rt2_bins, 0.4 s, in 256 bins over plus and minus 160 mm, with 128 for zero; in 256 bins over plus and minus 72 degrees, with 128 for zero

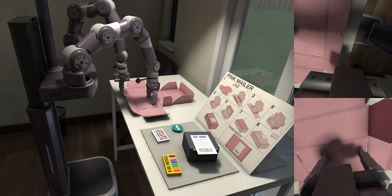R 474 -38 835, 1 0 -100, -1 -100 0, 94. L 305 67 870, -2 1 -100, -100 0 2, 0. Base. Camera 64 -1096 1433, 30 84 -46, 95 -32 4

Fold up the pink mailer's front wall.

0 128 128 128 128 128 128 0 142 128 142 128 128 128 255 128 128 128
